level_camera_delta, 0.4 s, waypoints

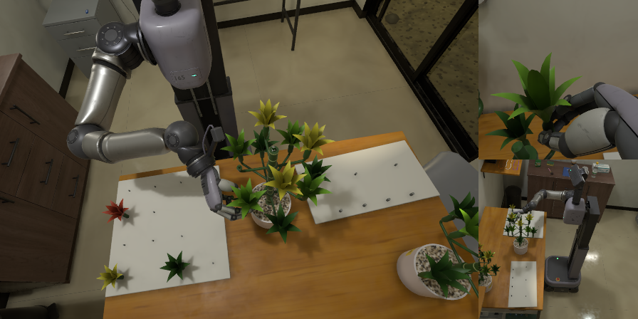R -26 503 157, 84 53 -15, -22 7 -97, 7, tips 13 30 105, 20 49 106, 5 49 105, -9 36 47. Base. Camera 807, -8 88 47, 100 9 0

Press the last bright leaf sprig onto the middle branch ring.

R500507500500500500493t501512496i499492497m499495497r500500500
